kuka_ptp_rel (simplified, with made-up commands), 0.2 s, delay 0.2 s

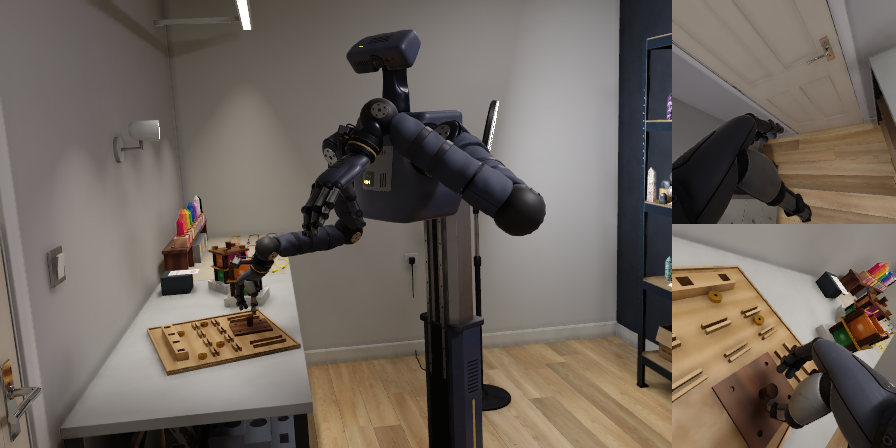R joints -25 29 6 117 -8 -90 86, 311 -455 78, 0 0 -100, 18 -98 0, 38, tips 15 20 125, 23 73 125, 6 73 125, -10 40 66, -22 39 60. L joints 40 64 -13 129 64 -100 40, 457 320 435, 0 0 -100, -100 0 0, 96, tips 15 12 123, 21 -106 124, 4 -106 125, -13 -107 122, -28 -104 102. Torso joints 910. Base. Camera 1071 1307 625, -52 -84 -16, -84 54 -6

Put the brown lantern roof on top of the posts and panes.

R: PTP_REL {A1 0.02, A2 -0.66, A3 -0.35, A4 -1.78, A5 -0.36, A6 2.03, A7 0.49}
R: GRIP(37.5)
